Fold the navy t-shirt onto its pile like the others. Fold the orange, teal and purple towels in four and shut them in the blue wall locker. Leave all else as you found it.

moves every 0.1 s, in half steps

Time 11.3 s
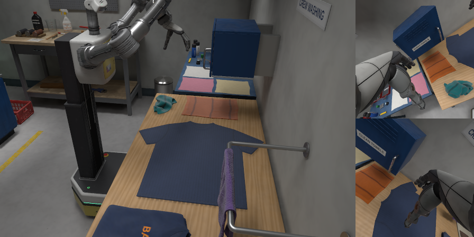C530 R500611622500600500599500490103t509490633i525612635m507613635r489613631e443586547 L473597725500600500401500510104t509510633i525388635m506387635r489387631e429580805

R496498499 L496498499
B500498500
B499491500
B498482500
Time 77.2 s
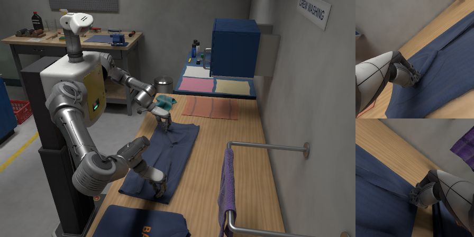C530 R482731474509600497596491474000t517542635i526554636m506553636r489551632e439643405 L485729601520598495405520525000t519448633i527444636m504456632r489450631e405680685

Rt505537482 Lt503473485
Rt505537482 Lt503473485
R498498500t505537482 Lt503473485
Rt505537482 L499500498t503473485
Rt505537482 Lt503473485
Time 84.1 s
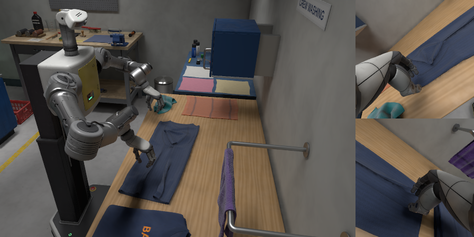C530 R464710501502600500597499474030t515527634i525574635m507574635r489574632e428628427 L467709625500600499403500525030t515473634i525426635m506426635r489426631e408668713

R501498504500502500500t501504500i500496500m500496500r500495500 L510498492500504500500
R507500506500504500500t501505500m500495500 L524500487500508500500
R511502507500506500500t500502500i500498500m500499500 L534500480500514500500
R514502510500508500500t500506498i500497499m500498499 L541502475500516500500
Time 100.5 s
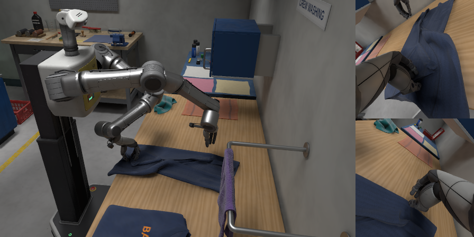C530 R543716547501600500528500596012t516536634i525565635m507564635r489565632e475609514 L441735536501600500409501459023t515468634i525427635m507430635r489434631e470662586

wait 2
R498498501
hold
R495492497500504500500 L496500501500502502500
R485478486500508500500 L496494501500504502500
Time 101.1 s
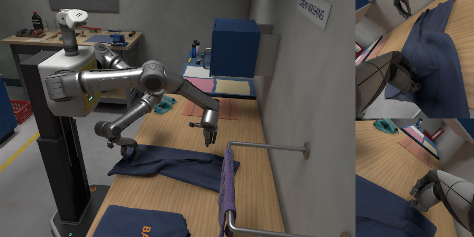C530 R543716547500600500529500596012t516536634i525565635m507564635r489565632e475608514 L441735536500600500409500459023t515468634i525427635m507430635r489434631e470662586

R476462473500512500500 L497482503500508500500r500501500
R472456464500516500500 L500464506500512500500
R471456460500516500500 L504448509500516500500
R470458455500514500500 L509440515500520500500t499503500i500499500m500497500r500492500e532424506
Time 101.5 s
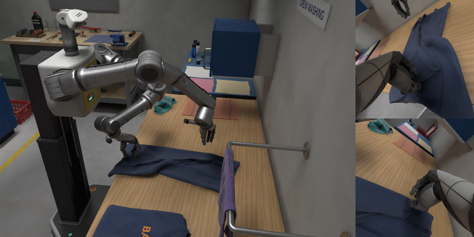C530 R538708540501600500539499592012t516536634i525565635m507564635r489565632e472595508 L441728537500600500406500467023t515468634i525428635m507430635r489435631e473656587

R469458451500514502500 L515438522500524500500t499504500i500498500m500496500r500491500e536392503
R466456446500516502500 L521436530500526500500e535374509
R463456443500516500500e474450446 L531434543500528500500e535370532
R461454441500514500500e470454439 L542434554502530500500e537384565
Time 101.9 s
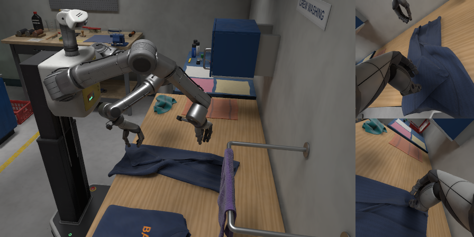C530 R531699528501600500550499587012t516536634i525565635m507564635r489565632e467582497 L446714544500600500401500486029t515472634i525426635m507427635r489426631e480631589

R463456441500514502500e469458443 L550436562502530500500
R467462444500512502500e469464449 L553440567500526500500
R470468453500510502500e473472458 L550448562500522500500
R479478468e482484473 L536464546502516500500
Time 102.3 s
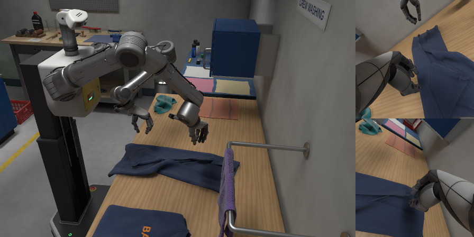C530 R524691516501600501557499582012t516536634i525565635m507564635r489565632e459573485 L457702557500600500400500506030t515472634i525426635m507426635r489426631e486612610

R486486482500504500500e491494487 L520478528502510500500
R494492492e499500498 L507492512500504500500
Re503504503
hold
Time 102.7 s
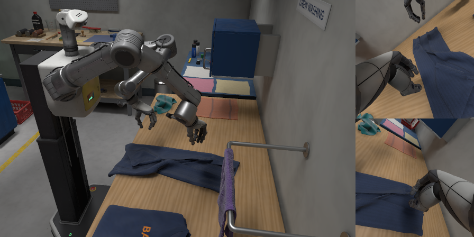C530 R523689513501600501559499581012t516536634i525565635m507564635r489565632e457571482 L460699560500600500401500511030t515472634i525426635m507426635r489426631e486607617

R498500501
L498498501
hold
L497498503
hold
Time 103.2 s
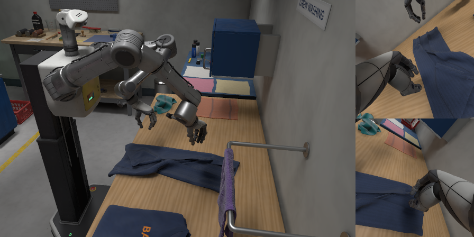C530 R523689513501600501559499581012t516536634i525565635m507564635r489565632e457571483 L460699560500600500401500511030t515472634i525426635m507426635r489426631e486607616

hold
hold
B497500500
B490499500
B482498499
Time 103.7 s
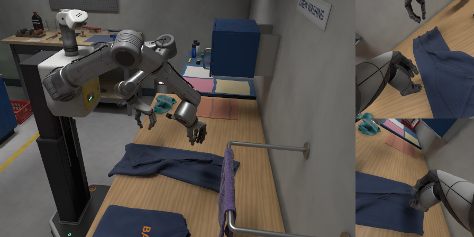C530 R522690513500600501559499581012t516536634i525565635m507564635r489565632e456571483 L459700560500600500401500511030t515472634i525426635m507426635r489426631e484607616

B474497499
L491496502 B466496498
B458496498
B452495498
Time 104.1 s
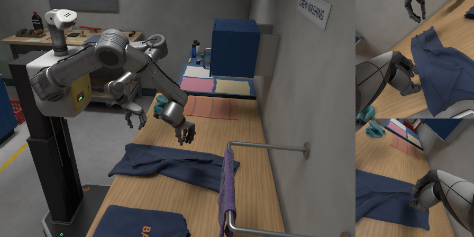C530 R507689512501600501559499581012t516536634i525565635m507564635r489565632e441571482 L444699560500600500401500511030t515472634i525426635m507426635r489426631e471607616

B446494498
B441493498
B437493498
B434493497
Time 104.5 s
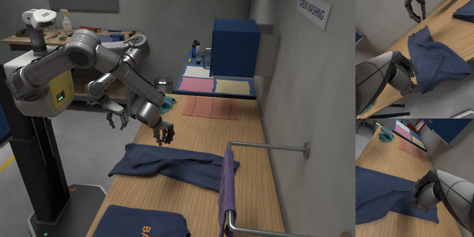C530 R481689511501600501560499580012t516536634i525565635m507564635r489565632e416571481 L419699559500600500401500512030t515472634i525426635m507426635r489426631e446607615

B430493497
B429493497
B429493497
B429492497
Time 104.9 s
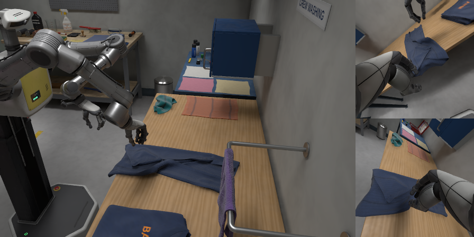C530 R450689510501600501560499580012t516536634i525565635m507564635r489565632e384571481 L388699559500600500401500513030t515472634i525426635m507426635r489426631e416607614

B430492497
B432493497
B436494498
B441494498
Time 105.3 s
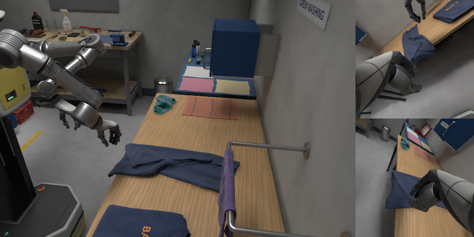C530 R420689509501600501561499579012t516536634i525565635m507564635r489565632e354572481 L359699558500600500401500513030t515472634i525426635m507426635r489426631e387607614

L501500502 B446494498
B451494498
B458495498
B465496498
